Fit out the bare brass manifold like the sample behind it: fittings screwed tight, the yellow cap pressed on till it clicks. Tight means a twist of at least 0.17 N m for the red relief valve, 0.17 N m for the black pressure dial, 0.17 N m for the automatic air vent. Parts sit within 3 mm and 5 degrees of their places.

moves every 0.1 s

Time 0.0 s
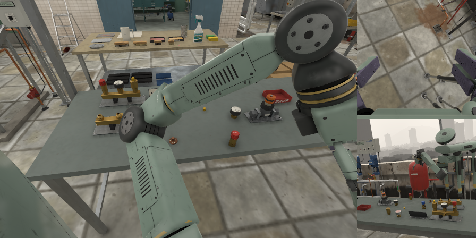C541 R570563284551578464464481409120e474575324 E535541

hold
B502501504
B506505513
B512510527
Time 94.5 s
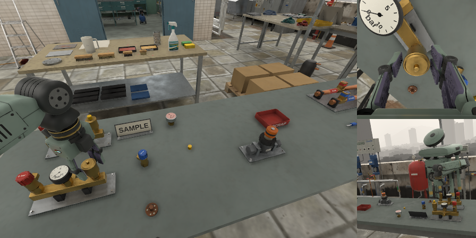C541 R432606316500600500522500598050e412550228 E493540

R500500500500466500500e500500499
R500500500500481500500
hold
hold
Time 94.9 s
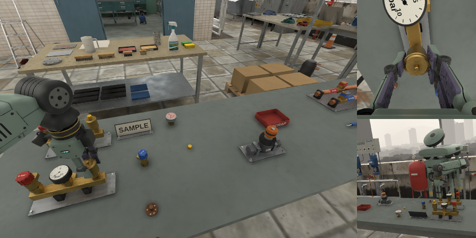C541 R432606316500600500490500599037e412550228 E493540

hold
hold
R500500500500508500490
R500500500500518500500
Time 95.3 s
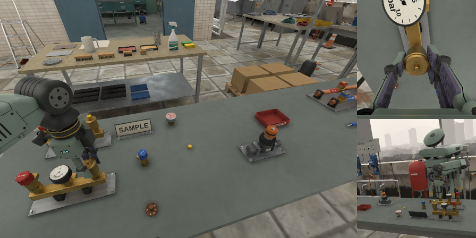C541 R431606316500600500494500600036e412550228 E493540

R500500500500533500500
R500500500500546500500
R500500500500553500500
R500500500500553500500
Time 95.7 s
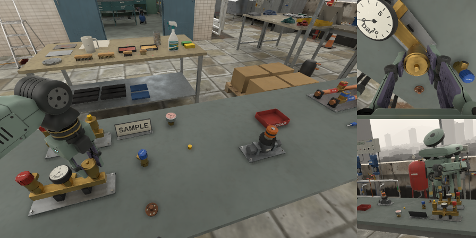C541 R432606316500600500553500585036e409557230 E493540

R500500500500554500500e497509502
R500500500500554500500
R500500500500554500500e500500500
R500500500500553500500e501497499
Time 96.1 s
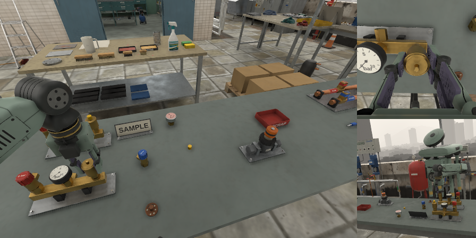C541 R432606317500600500598500520036e408561230 E493540

R499500499500553500500e500501500
R499500499500554500500e501498500
R499500499500555501500
R499500499500554501500e501498501
